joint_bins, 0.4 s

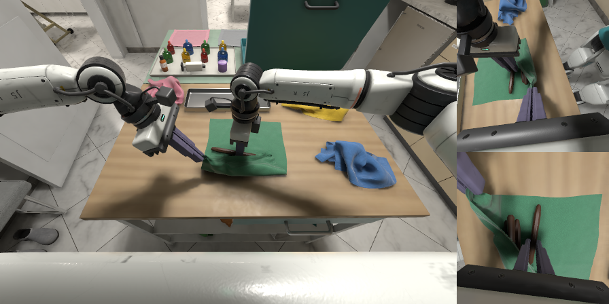R joints 84 17 -96 87 -95 82 -7, 469 -40 839, 0 0 -100, 98 -22 0, 16. L joints 93 51 -99 117 -78 58 -32, 399 84 919, 0 -47 -88, -100 6 -3, 2. Torso joints 351. Base. Head 0 55. Camera 142 0 1308, 57 0 -82, 0 -100 0

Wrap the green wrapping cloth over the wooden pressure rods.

129 138 125 139 127 126 108 1 127 128 128 128 127 127 128 11 129 128 128 128 128 128
